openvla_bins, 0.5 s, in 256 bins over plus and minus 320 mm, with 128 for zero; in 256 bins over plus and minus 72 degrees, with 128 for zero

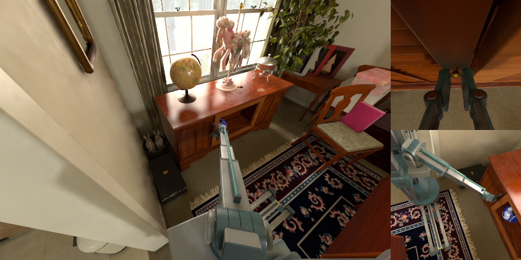R 173 47 1382, -32 14 94, 87 -35 35, 13. Base. Head -20 45. Camera 1466, 0 -71 -71

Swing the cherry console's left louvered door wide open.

131 132 124 128 131 131 1 128 128 128 128 128
